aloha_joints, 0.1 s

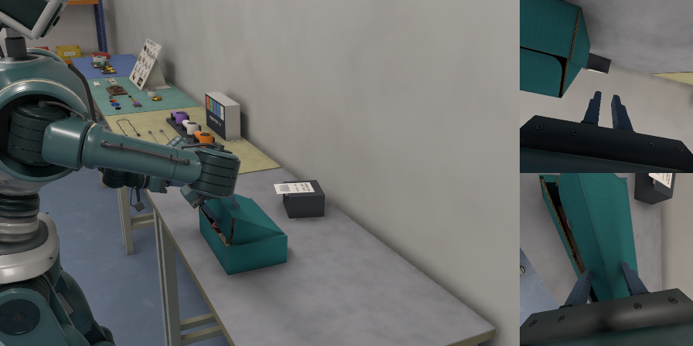R joints 74 21 -101 111 -143 84 9, 450 -28 128, 55 -1 -84, 84 -2 55, 53. L joints 34 55 -91 128 -43 -79 103, 412 194 132, 96 2 -27, -2 100 -1, 20. Torso joints 465. Base. Camera 72 -1180 706, 35 86 -36, 92 -38 -1
[0.588, 0.961, -1.590, 2.237, -0.744, -1.376, 1.793, 0.18, 1.300, 0.365, -1.756, 1.940, -2.493, 1.472, 0.156, 0.48, 0.465, 0.000, 0.000, 0.000]

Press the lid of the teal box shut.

[0.588, 0.959, -1.590, 2.236, -0.743, -1.376, 1.793, 0.18, 1.268, 0.363, -1.795, 1.944, -2.570, 1.465, 0.193, 0.47, 0.465, 0.000, 0.000, 0.000]
